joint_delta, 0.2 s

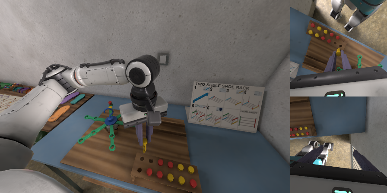R joints 124 73 -88 122 -61 113 -125, 310 -321 320, 0 0 -100, 0 -100 0, 128. L joints 95 40 -76 125 103 -102 -46, 337 135 224, 0 0 -100, -74 67 0, 20. Torso joints 364. Base. Camera 150 38 553, 75 37 -55, 44 -90 0

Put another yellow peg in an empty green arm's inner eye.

R501500501499501501500500 L499614530518523468253480 T499
